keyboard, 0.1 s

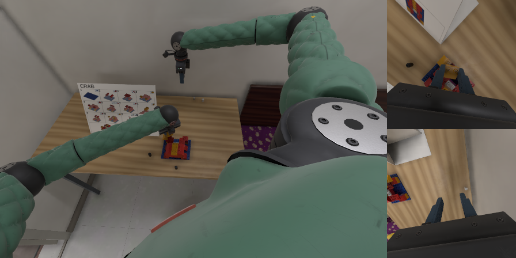R -63 599 777, 0 100 0, 5 0 100, 40. L -134 723 491, -14 96 25, 88 0 48, 30. Head -39 54. Camera 1551, 0 82 57, 100 0 0

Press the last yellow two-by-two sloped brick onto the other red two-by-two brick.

L> d13 s1 q7 x10
